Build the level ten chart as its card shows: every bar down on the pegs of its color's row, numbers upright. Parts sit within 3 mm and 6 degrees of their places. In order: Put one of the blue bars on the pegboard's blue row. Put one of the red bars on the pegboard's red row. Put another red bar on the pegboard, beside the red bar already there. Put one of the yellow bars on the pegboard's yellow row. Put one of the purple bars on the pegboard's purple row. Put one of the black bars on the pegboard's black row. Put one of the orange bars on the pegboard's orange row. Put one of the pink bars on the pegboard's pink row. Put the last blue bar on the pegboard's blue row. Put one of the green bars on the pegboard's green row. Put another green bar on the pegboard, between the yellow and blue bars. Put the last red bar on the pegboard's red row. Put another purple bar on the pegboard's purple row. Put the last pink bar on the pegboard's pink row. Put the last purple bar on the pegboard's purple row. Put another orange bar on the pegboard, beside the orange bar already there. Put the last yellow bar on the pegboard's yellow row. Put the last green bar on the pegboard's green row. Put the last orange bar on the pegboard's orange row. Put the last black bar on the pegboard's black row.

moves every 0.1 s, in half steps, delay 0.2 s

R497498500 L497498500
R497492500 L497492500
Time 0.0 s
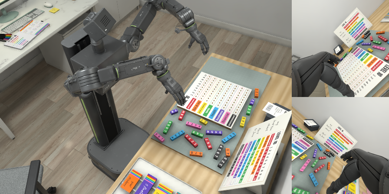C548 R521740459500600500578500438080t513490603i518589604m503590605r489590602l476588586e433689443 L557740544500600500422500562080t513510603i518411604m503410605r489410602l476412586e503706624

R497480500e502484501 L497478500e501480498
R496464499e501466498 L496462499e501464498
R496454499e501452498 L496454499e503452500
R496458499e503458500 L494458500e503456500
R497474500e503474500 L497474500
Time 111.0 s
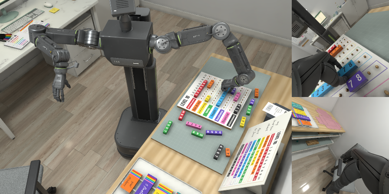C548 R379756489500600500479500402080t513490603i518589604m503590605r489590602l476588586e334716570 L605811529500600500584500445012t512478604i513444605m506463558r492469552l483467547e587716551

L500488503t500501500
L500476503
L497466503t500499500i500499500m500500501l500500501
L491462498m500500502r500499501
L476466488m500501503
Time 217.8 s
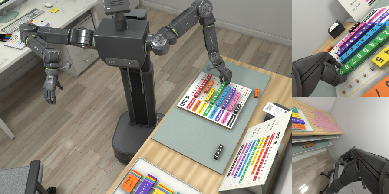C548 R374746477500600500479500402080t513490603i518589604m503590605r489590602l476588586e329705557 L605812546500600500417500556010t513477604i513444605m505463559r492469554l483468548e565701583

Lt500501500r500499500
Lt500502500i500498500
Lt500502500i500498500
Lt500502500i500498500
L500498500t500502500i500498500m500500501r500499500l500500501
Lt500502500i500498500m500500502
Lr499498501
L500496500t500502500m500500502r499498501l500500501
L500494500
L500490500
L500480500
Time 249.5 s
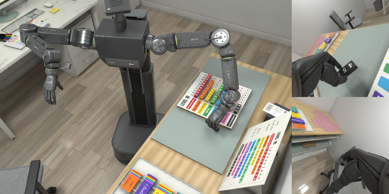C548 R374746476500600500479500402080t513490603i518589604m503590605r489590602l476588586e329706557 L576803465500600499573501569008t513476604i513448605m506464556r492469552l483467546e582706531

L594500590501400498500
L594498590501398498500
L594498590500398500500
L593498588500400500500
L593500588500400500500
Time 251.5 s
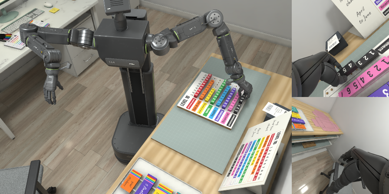C548 R374746476500600500479500402080t513490603i518589604m503590605r489590602l476588586e329705557 L625806510500600500416500555008t513476604i513448605m506464556r492469552l483467546e577706564

L500502503
L500506503
L499510502
L497512500
L498512499
L497512500500498500500
L499512502
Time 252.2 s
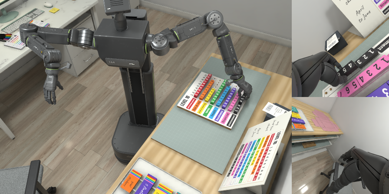C548 R374746476500600500479500402080t513490603i518589604m503590605r489590602l476588586e329705557 L625808510500600500417500555008t513476604i513448605m506464556r492469552l483467546e578708564

L500512500
L500512500
L499512502
L497508500
hold
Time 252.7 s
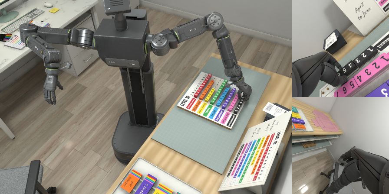C548 R374746477500600500479500402080t513490603i518589604m503590605r489590602l476588586e329705557 L625811510500600500416500554008t513476604i513448605m506464556r492469552l483467546e578711564

hold
Lr500501501
L500500500t500496499i500504499
Lt500501500i500499500r500499500
Lr500499499
Lt500502500i500498500
Lt500502500i500498500
L499498502
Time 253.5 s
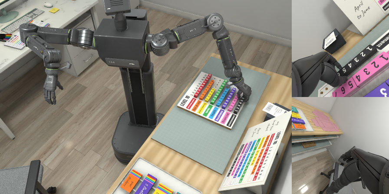C548 R374746476500600500479500402080t513490603i518589604m503590605r489590602l476588586e329705557 L625811510500600500416500554010t512478604i513446605m506464556r492469552l483467546e578712564

hold
hold
L499498502
L499496502t501502500
L499492502
L500488500
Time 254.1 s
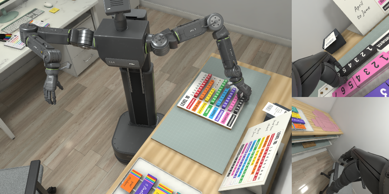C548 R374746476500600500479500402080t513490603i518589604m503590605r489590602l476588586e329705557 L625811510500600500416500554011t513478604i513445605m506464556r492469552l483467546e578711564

L500480500t500502500
L500470500t499500500i500499500m500500501
L497468500498498499500t500499500i500498500m500501503r500499501l500500501
L491472498498494499500l500500503
L475466492500480500500m500501503
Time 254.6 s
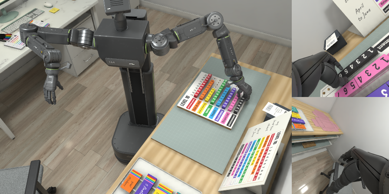C548 R374746476500600500479500402080t513490603i518589604m503590605r489590602l476588586e329705557 L625807510500600500416500554013t513480604i513444605m506464557r492469552l483467546e578707564

L452448483499462502500m499499504r500499501
L431426473499444502500m500500502l500500502
L416412469499434502500m500500502
L410408467500428500500m500499501r499499501
L407406464502426501500e502474476
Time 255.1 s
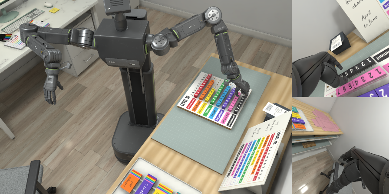C548 R374746477500600500479500402080t513490603i518589604m503590605r489590602l476588586e329705557 L615794505500600499404500527013t513479604i513442605m506465561r492467554l483467550e575701567

L409406465502426501500e504460454
L409406465502426501500m500500501r500499501e504448433
L416416469502434501500e496432418
L428428474502444501500e484420413
L449450480502460501500e478426427
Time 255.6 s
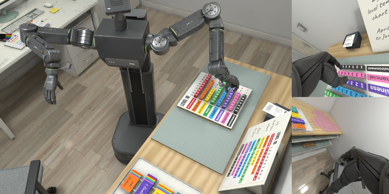C548 R374746476500600500479500402080t513490603i518589604m503590605r489590602l476588586e329705557 L597776499501600499403500477013t513479604i513442605m505464562r492466555l482467550e575692557

L468470489502474501500e481450451
L484486494e489474473
hold
hold
L500500503499500502500
